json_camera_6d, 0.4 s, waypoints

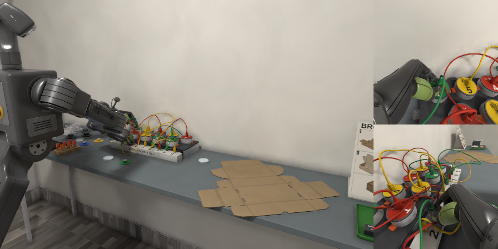R -311 91 1534, 37 56 74, 90 -1 -44, 0, tips 17 36 124, 16 56 126, 7 45 63, -11 43 56, -22 42 51. L -316 5 1689, 65 76 3, -34 33 -88, 0, tips 18 -38 124, 16 -58 125, 6 -45 63, -10 -43 56, -22 -42 51. Base. Camera 1339, 0 -97 -26
{"right": {"position": [-0.311, 0.091, 1.534], "rotation": [0.234, -0.829, 0.508, 0.900, -0.013, -0.435], "gripper": 0.000, "thumb": [0.017, 0.036, 0.124], "index": [0.016, 0.056, 0.126], "middle": [0.007, 0.045, 0.063], "ring": [-0.011, 0.043, 0.056], "little": [-0.022, 0.042, 0.051]}, "left": {"position": [-0.316, 0.005, 1.689], "rotation": [0.675, -0.566, -0.473, -0.341, 0.329, -0.881], "gripper": 0.000, "thumb": [0.018, -0.038, 0.124], "index": [0.016, -0.058, 0.125], "middle": [0.006, -0.045, 0.063], "ring": [-0.010, -0.043, 0.056], "little": [-0.022, -0.042, 0.051]}, "base": [0.000, 0.000, 0.000]}

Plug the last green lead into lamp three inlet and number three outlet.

{"right": {"position": [-0.309, 0.091, 1.534], "rotation": [0.323, -0.817, 0.478, 0.875, 0.065, -0.480], "gripper": 0.000, "thumb": [0.018, 0.065, 0.112], "index": [0.022, 0.026, 0.111], "middle": [0.007, 0.045, 0.063], "ring": [-0.011, 0.043, 0.056], "little": [-0.021, 0.041, 0.052]}, "left": {"position": [-0.314, 0.009, 1.690], "rotation": [0.721, -0.582, -0.376, -0.281, 0.250, -0.927], "gripper": 0.000, "thumb": [0.020, -0.065, 0.111], "index": [0.022, -0.029, 0.111], "middle": [0.006, -0.045, 0.063], "ring": [-0.011, -0.042, 0.056], "little": [-0.021, -0.041, 0.051]}, "base": [0.000, 0.000, 0.000]}
